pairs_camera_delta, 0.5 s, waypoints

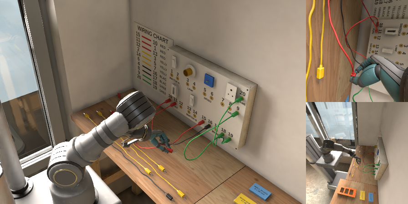R 58 187 1315, 63 77 12, 47 -50 73, 1, tips 13 30 104, 13 50 106, 5 38 53. Base. Camera 993, 0 -82 -57

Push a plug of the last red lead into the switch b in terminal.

position x=-14 y=-48 z=+12 rotation rx=-0.1 ry=-23.4 rz=-15.3 grip=-1 thumb thumb_x=+2 thumb_y=+10 thumb_z=-3 index index_x=+2 index_y=-10 index_z=-4 middle middle_x=+0 middle_y=+0 middle_z=+0 | base forward=+0 left=+0 turn_left=+0.0
